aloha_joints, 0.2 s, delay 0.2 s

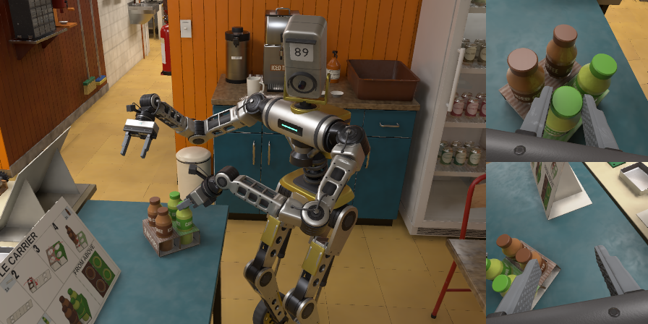R joints 39 49 -3 98 -106 85 -18, 542 -332 1071, 63 43 -64, 57 -82 0, 65. L joints 58 17 -64 96 -122 57 3, 489 -102 953, 32 -69 -64, -91 -42 0, 35. Torso joints 409. Base. Camera 1194 1021 1744, -58 -68 -44, -76 65 1
[1.007, 0.303, -1.116, 1.684, -2.136, 0.986, 0.045, 0.32, 0.678, 0.853, -0.046, 1.709, -1.853, 1.475, -0.311, 0.59, 0.409, 0.000, 0.000, 0.000]

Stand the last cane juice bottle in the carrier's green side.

[1.003, 0.304, -1.116, 1.680, -2.130, 0.984, 0.041, 0.59, 0.678, 0.853, -0.046, 1.709, -1.853, 1.475, -0.311, 0.59, 0.409, 0.000, 0.000, 0.000]
